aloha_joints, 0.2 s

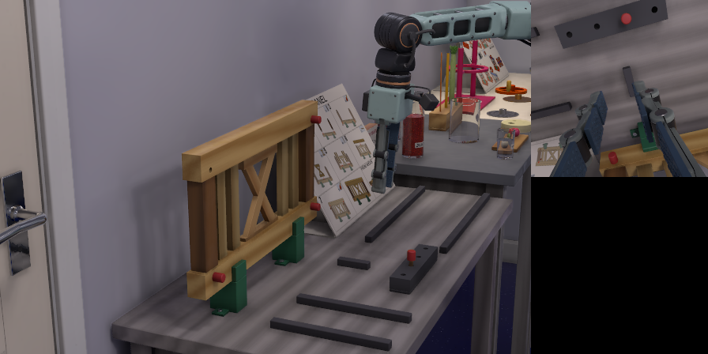R joints 68 80 96 126 98 -86 -125, 427 -29 945, 8 1 -100, -7 100 1, 34. Torso joints 383. Base. Camera -190 1494 1419, 48 -83 -28, -87 -50 -2
[1.183, 1.389, 1.671, 2.203, 1.716, -1.494, -2.179, 0.24, 0.383, 0.000, 0.000, 0.000]

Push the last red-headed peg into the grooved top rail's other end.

[1.110, 1.407, 1.618, 2.136, 1.805, -1.560, -2.185, 0.24, 0.383, 0.000, 0.000, 0.000]
